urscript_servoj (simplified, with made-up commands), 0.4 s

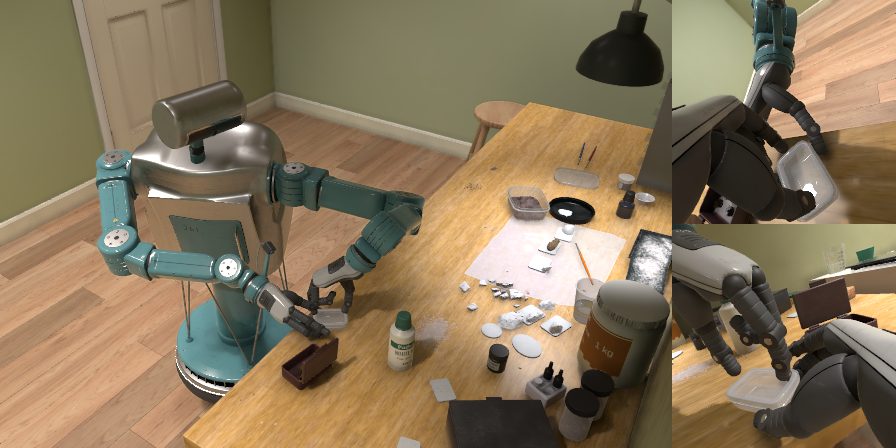R joints 101 -18 -87 69 -153 29 -62, 530 363 16, -19 86 -47, 94 29 15, 58, tips 17 21 125, 22 108 123, 4 79 126. L joints 109 75 -64 90 121 -93 -58, 528 386 46, 4 1 -100, -19 98 0, 31, tips 15 -16 125, 15 -81 126, 6 -43 74. Torso joints 69. Camera 1485 517 901, -83 -10 -55, -13 99 1
right: servoj([1.7664, -0.3212, -1.5258, 1.2046, -2.6658, 0.5039, -1.0769])
right: rq_move(102)
right: set_thumb([0.017, 0.021, 0.125])
right: set_index([0.022, 0.108, 0.123])
right: set_middle([0.004, 0.079, 0.126])
left: servoj([1.8979, 1.3121, -1.1090, 1.5725, 2.1102, -1.6179, -1.0161])
left: rq_move(173)
left: set_thumb([0.015, -0.016, 0.125])
left: set_index([0.015, -0.081, 0.126])
left: set_middle([0.006, -0.043, 0.074])
set_torso([0.069])

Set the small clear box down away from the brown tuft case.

right: servoj([1.7663, -0.3237, -1.5293, 1.1980, -2.6579, 0.5007, -1.0790])
right: rq_move(108)
right: set_thumb([0.017, 0.022, 0.125])
right: set_index([0.022, 0.109, 0.123])
right: set_middle([0.003, 0.078, 0.126])
left: servoj([1.8968, 1.3114, -1.1097, 1.5712, 2.1094, -1.6179, -1.0169])
left: rq_move(125)
left: set_thumb([0.015, -0.001, 0.125])
left: set_index([0.015, -0.093, 0.125])
left: set_middle([0.006, -0.044, 0.073])
